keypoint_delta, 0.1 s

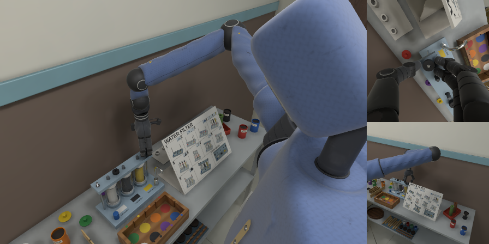R -169 760 837, 0 100 0, 28 0 -96, 30, tips 0 -27 176, 15 26 178, -15 26 178. Base. Camera 1822, 1 58 81, 100 -2 0

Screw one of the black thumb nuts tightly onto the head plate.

R499501500477499494519500506t500500500i500500500m500500500 B500500500
